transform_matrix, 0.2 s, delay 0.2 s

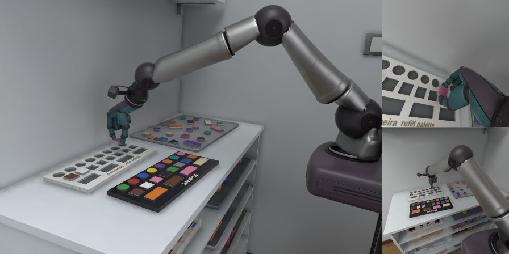R 696 271 61, 0 0 -100, 100 -10 0, 12, tips 15 29 124, 15 67 125, 6 45 62, -10 43 56, -22 42 51. Base. Camera 36 931 362, 50 -83 -27, -85 -53 5
matrix: 0.097 0.995 0.002 0.696 0.995 -0.097 -0.002 0.271 -0.001 0.002 -1.000 0.061; gripper: 0.012; thumb: 0.015 0.029 0.124; index: 0.015 0.067 0.125; middle: 0.006 0.045 0.062; ring: -0.010 0.043 0.056; little: -0.022 0.042 0.051
base: 0.000 0.000 0.000

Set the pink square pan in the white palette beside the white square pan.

matrix: -0.093 0.996 0.000 0.676 0.996 0.093 -0.001 0.376 -0.001 0.000 -1.000 0.049; gripper: 0.000; thumb: 0.016 0.039 0.122; index: 0.016 0.058 0.122; ring: -0.010 0.044 0.055
